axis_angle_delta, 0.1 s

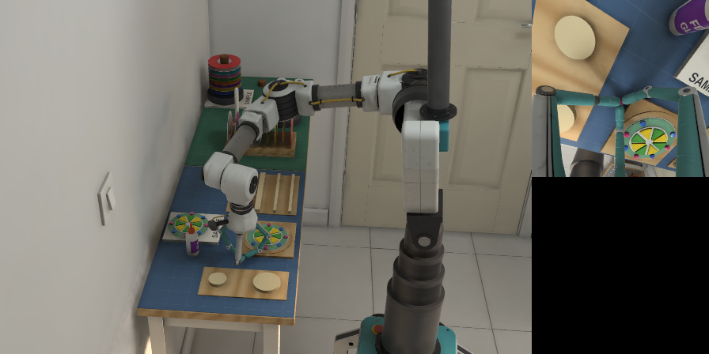R 480 123 750, 1 -8 -100, 6 -99 8, 5, tips 0 -7 166, 9 5 167, -9 4 167. Base. Camera 109 1666 2099, 16 -81 -56, -98 -20 0

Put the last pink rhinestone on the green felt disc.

position: 0.1 -1.2 2.5; rotation: 0.06 -0.07 -1.00 11.6; gripper: 0.0; thumb: 0.0 0.7 -0.4; index: -1.3 -0.6 -0.8; middle: 1.4 -0.5 -0.8
base: 0.0 0.0 0.0
